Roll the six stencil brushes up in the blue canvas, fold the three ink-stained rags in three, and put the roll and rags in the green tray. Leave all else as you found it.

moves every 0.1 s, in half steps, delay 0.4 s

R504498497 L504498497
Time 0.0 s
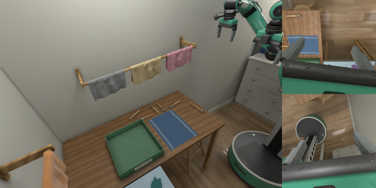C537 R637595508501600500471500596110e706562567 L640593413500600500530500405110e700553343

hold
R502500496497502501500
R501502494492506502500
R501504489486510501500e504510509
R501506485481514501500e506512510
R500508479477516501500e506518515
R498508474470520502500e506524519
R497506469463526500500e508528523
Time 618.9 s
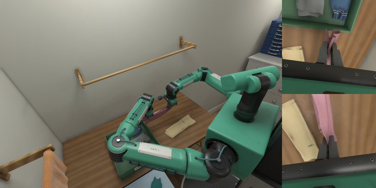C537 R528701456491598517454481587002e607658502 L482701432490598517454480587009e456642335

R445498454504500505500 L444498451504500502500
R444500451 L446498452504500502500
R444500451504500502500 L447498451503498504500
R446498452504498502500 L446498452503498504500
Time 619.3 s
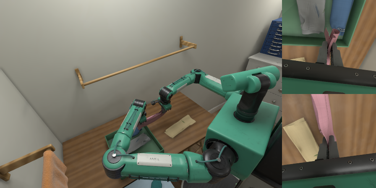C537 R514701443490598519454478586002e587657492 L468701420489597520455477586009e455644316

R450498454503498504500e449490452 L448498453504500502500e508506447
R452500458503500504500 L451498457e509502455
R455500462503500504500 L456500460504500502500
R457502465504500502500 L458504464503500504500
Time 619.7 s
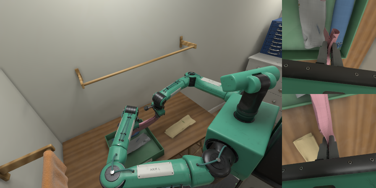C537 R502702434489597522455476586002e577657484 L457701410488597522455475585008e455647306

R463506468504500502500 L461504467503500504500
R468508471503500504500 L465506472504500502500
R470508475503500504500 L470508475
R473508478505500503500 L474508477504500502500
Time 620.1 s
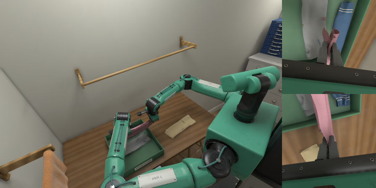C537 R491702424487596524454473585002e566655474 L445702400487596525455472585008e457648294

R477512480 L477510480
R480514482503500504500 L478514481503498504500
R484516487 L484516487503498504490
R491518488502500501500 L490518490502500501500
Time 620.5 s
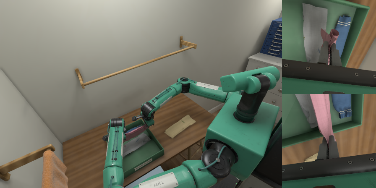C537 R482704418486596526455471584002e559656466 L437704394486595527455470584004e459651287

R496522491502500501500 L493522492502500501500
R498526495502500501500 L497524494
R501524498502500501500 L500522496502500501500
R503520499 L504522497e500502500
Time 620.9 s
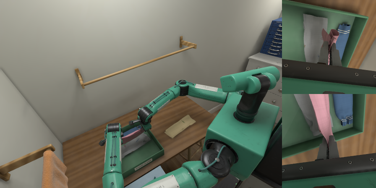C537 R477707414485595528455468584002e556657460 L432707390484594529456467583004e460653283

R504518497502500501500 L504518497
R505514498 L503512499
R504510500 L503510499
R502506501 L503504499
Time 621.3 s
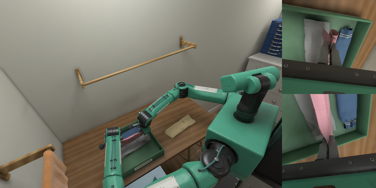C537 R476714412484594529456467583002e555660458 L430713388484594530456466583004e461655281

hold
L503498499502500501500
hold
hold
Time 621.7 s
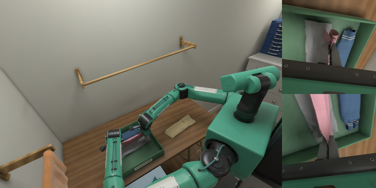C537 R476717412484594530456466583002e554662458 L430717388484594530456466583004e461655281

hold
hold
R505498503 L504496502
R507498504 L504496505
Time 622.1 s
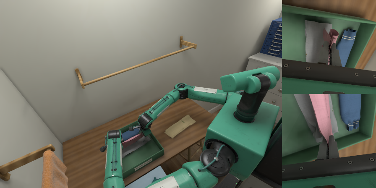C537 R476717412484594530456466583002e554662458 L430717388484594531456465583004e461655281

hold
hold
L503498499
hold
hold
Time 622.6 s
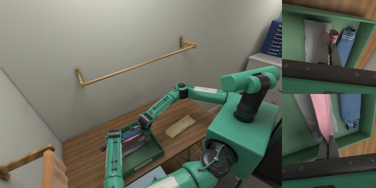C537 R476717413484594530456466583002e555662458 L431717388484594531456465583004e461655281

R504500497 L504500497
R506504494 L506502494
R508508490 L508508490
R509510487e497502494 L509512487498500499500
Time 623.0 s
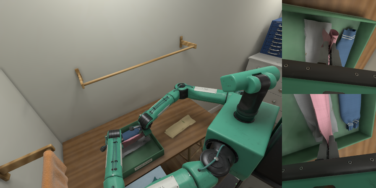C537 R476717413484594530456466583002e555662458 L431717388484594531456465583004e461655281

R511510483 L511512483
R514510483500502500500 L512510482497502501500
R515510481 L512508482
R513508480498500499500 L513506480498500499500
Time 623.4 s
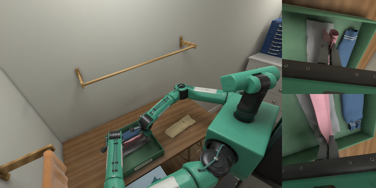C537 R477719410484594530456466583002e554663457 L432719386484594530456466583004e461656280

R513508480 L514506478
R514508478498500499500 L513506480498500499500
R514506478498500499500 L511506479
R513506480498500499500 L514506478498500499500
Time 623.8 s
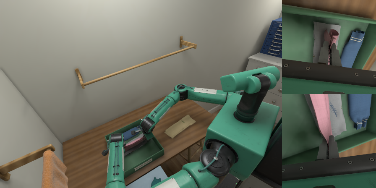C537 R479721407484594530456466583002e554664457 L434721383484594529456467584004e463657277

R514508478498500499500 L514508478498500499500
R516508479496500498500 L513508480496500498500
R513508480496500498500 L513506480496500498500
R513508480495500497500 L514506478494500499500
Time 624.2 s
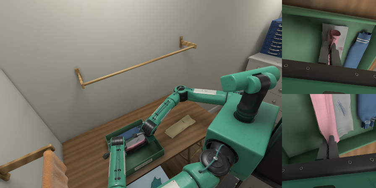C537 R482723402485595528456468584002e553666455 L436723378485595528456468584004e464657273

R514508478493500496500 L512508477492500498500
R514508478493500496500 L512508477493500496500
R514508478495500497500 L514508478493500496500
R515508476495500497500 L514508478493500496500
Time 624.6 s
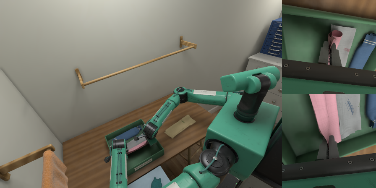C537 R485726397487596525455471585002e553669453 L439726373487596525456472585004e467658269

R514508478493500496500e498508495 L514508478493500496500
R515510481491500495500 L514508478493500496500e500498496
R515508481491500495500 L513508480490500497500e498496499
R513508480489500496500 L511508479489500496500e496498503
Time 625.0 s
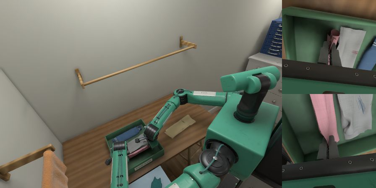C537 R487728392489597521455476586002e552671453 L441728368489597520455477586004e467658268

R513510480489500496500 L511508479489498494500e497502505
R512508482489500494500 L511508481489498494500e497502505
R512506482489500494500 L512508482489500496500e494500506
R511506483489500494500 L511506483489500496500
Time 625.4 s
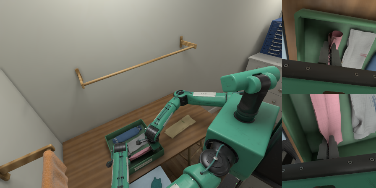C537 R490730388493599515454483587002e552673452 L444730364492599514455484588004e468658267

R510504490493500496500 L508502489493500496500
R507502492496500498500 L507502492495500497500
R505500496498500499500
hold
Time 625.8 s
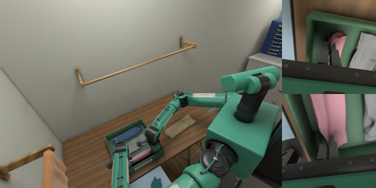C537 R492733383497600505453494588002e553678452 L446732359497600505453494588004e468658267

hold
hold
R503500499 L503500499
R503502499 L503502499502500501500
R502506501504500502500 L502504501504500502500
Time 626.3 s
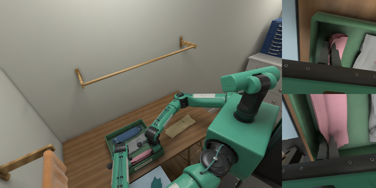C537 R492733382498600504453496588002e553678451 L447733358498600503453497588004e468658268

R504508502505500503500 L502506501505500503500
R504510502505500503500 L502508501505500503500
R502512501505500503500 L502510501507500504500
R502510501505500503500 L500510500507500504500
R502508501 L500508500505500503500
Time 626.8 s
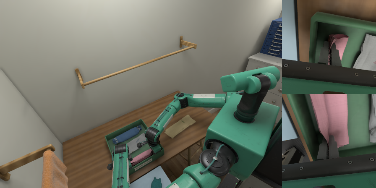C537 R492734382497600505453494588002e553679451 L447734358497600505453495588004e468658267

R503510504504500502500 L502508501
R503506504 L502506501502500501500
hold
hold
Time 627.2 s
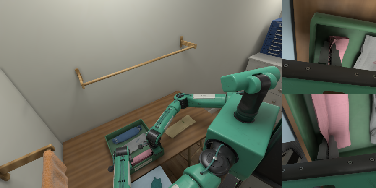C537 R492737382495599509453490588002e553679450 L447736358495599510454489588004e469659265

L503500499499500502500
hold
hold
hold
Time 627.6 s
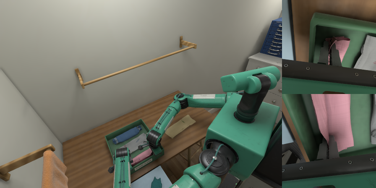C537 R492738382494599510453488588002e553679450 L447737358495599511454488588004e469659265

hold
R503500499 L501502498
R501500498502502501500
hold
R502498501 L503500499
hold
R502500501500500500510 L503500499497500501510
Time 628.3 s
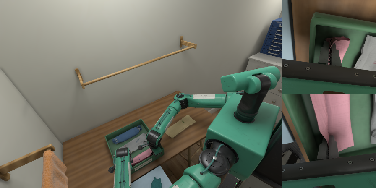C537 R492738382494599510454488588002e553679450 L447737358494599511454487588004e470659265

R502500501498500499507 L502500501496500498506
R501498503496500498500 L500498504495500497500
R501496507495500497505 L499496506494500499504
R501496507495500497510 L499498506494500499509
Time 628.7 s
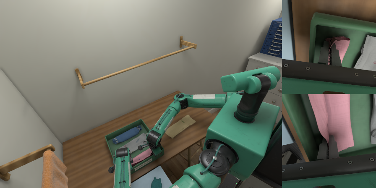C537 R492738382494599511454488588003e553679450 L447737358494599511454488588008e470659265

R500498504494500499500 L500500504495500497500
R500498504494500499505 L500500504496500498505
R500498504495500497500 L500498504496500498500
R500500504495500497506 L500500504495500497505
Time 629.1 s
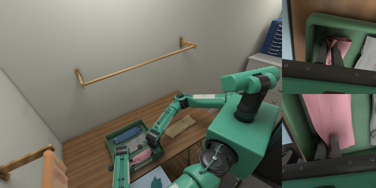C537 R492738384496600508454492588019e554680451 L446738359496600506454493588019e467659268

R500500504495500497500 L499500506495500497500
R500500504495500497505 L501500507495500497506
R499500506 L500500504
R499500506498500499505 L498500504498500499505
